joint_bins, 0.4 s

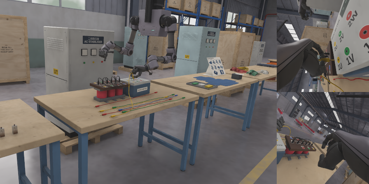R joints -3 13 113 62 -51 -45, 511 -172 284, 43 43 -80, 62 51 60, 10, tips 16 29 109, 22 64 109, 5 44 74, -11 40 66, -27 37 59. L joints -10 6 105 58 -43 -108, 492 189 178, 76 1 -64, -23 94 -26, 0, tips 14 -36 108, 22 -55 109, 5 -45 63, -12 -43 56, -28 -40 51. Torso joints 710. Base. Camera 1904 1472 552, -74 -63 -26, -66 75 7

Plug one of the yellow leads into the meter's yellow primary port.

128 128 128 128 128 128 25 128 128 128 128 128 128 128 128 128 128 128 128 128 128 128 131 127 118 134 131 119 0 128 128 128 128 128 128 128 128 128 128 128 128 128 128 128 128 128 128 128
